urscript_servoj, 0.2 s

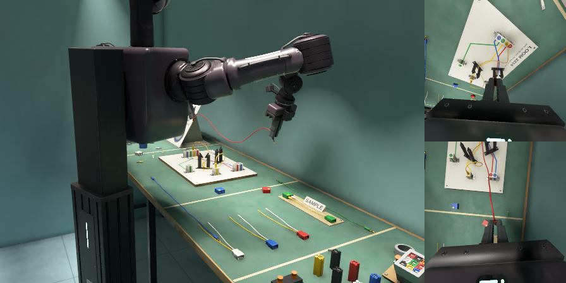R joints 120 58 -118 108 -66 22 63, 490 -213 213, 8 31 -95, 98 -18 3, 7. L joints 108 61 -103 102 -71 21 53, 509 228 216, 11 -37 -92, 99 16 5, 7. Torso joints 728. Base. Camera -669 -911 526, 73 63 -25, 66 -75 2
servoj([2.0999, 1.0089, -2.0625, 1.8812, -1.1443, 0.3838, 1.0915]) # right
rq_move(239) # right
servoj([1.8832, 1.0721, -1.8047, 1.7799, -1.2348, 0.3599, 0.9303]) # left
rq_move(239) # left
set_torso([0.728])
set_base([0.000, 0.000, 0.0000])

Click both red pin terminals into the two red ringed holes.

servoj([2.0699, 1.1144, -2.0443, 1.9100, -1.0830, 0.4139, 1.0953]) # right
rq_move(255) # right
servoj([1.8492, 1.1415, -1.7682, 1.8804, -1.1948, 0.3752, 1.0348]) # left
rq_move(255) # left
set_base([0.000, 0.000, -0.0003])
